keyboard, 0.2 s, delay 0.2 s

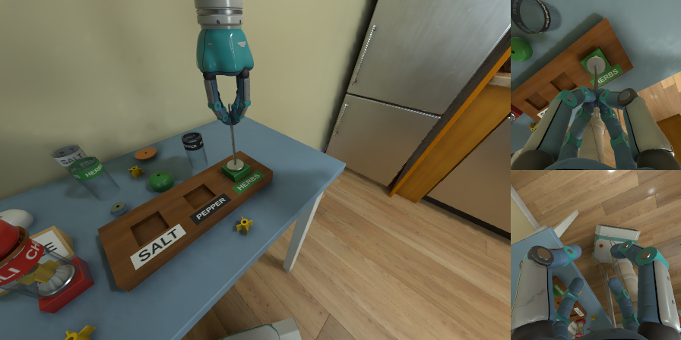R 355 5 222, 0 100 -1, -40 -1 -91, 49, tips 0 -31 123, 32 0 123, 0 31 123, -32 0 123. L -46 136 297, 0 100 0, 57 0 82, 0, tips 0 7 122, 7 0 123, 0 -6 123, -7 0 123. Base. Head -13 42. Camera 1129, 0 67 74, 100 0 0

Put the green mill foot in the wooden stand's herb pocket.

L> index 0 1 0 ring 0 1 0
